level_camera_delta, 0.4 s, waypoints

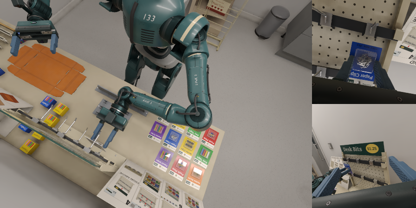R -379 467 389, 17 -1 -98, -98 -1 -17, 110. L -157 630 112, -44 15 -88, 89 -1 -45, 45. Base. Camera 878, 8 91 40, 100 -9 0

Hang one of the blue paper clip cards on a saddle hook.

R500500500 L495500490500500500491
